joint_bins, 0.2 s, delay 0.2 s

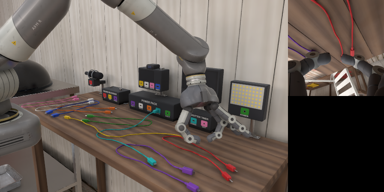R joints 52 38 20 91 -56 65 9, 496 -447 70, -14 -30 -94, 77 -63 8, 20, tips 0 -23 158, 30 125 157, 0 21 160, -30 125 157. Torso joints 718. Base. Camera -116 -783 392, 70 67 -25, 69 -72 0

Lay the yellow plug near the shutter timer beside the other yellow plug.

119 135 119 109 139 151 164 34 128 128 128 128 128 128 128 128 128 128 128 128 128 128 128 128
